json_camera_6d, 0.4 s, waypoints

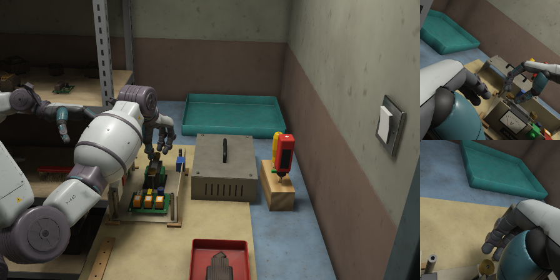R -171 35 1344, -10 87 49, 57 -35 74, 34, tips 21 31 154, 34 85 155, 9 85 155. L -412 -21 1370, 54 70 -47, -80 25 -55, 105, tips 21 5 153, 30 -121 155, 6 -121 154. Base. Camera 1549, 3 -89 -45
{"right": {"position": [-0.171, 0.035, 1.344], "rotation": [-0.815, -0.354, 0.459, 0.571, -0.352, 0.742], "gripper": 0.034, "thumb": [0.021, 0.031, 0.154], "index": [0.034, 0.085, 0.155], "middle": [0.009, 0.085, 0.155]}, "left": {"position": [-0.412, -0.021, 1.370], "rotation": [0.264, -0.673, -0.690, -0.796, 0.251, -0.550], "gripper": 0.105, "thumb": [0.021, 0.005, 0.153], "index": [0.030, -0.121, 0.155], "middle": [0.006, -0.121, 0.154]}, "base": [0.000, 0.000, 0.000]}

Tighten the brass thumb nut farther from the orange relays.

{"right": {"position": [-0.172, 0.040, 1.346], "rotation": [-0.812, -0.358, 0.461, 0.574, -0.350, 0.740], "gripper": 0.021, "thumb": [0.021, 0.036, 0.154], "index": [0.034, 0.077, 0.155], "middle": [0.009, 0.078, 0.155]}, "left": {"position": [-0.412, -0.021, 1.370], "rotation": [0.264, -0.673, -0.690, -0.796, 0.251, -0.550], "gripper": 0.105, "thumb": [0.021, 0.004, 0.154], "index": [0.030, -0.121, 0.155], "middle": [0.005, -0.121, 0.154]}, "base": [0.000, 0.000, 0.000]}
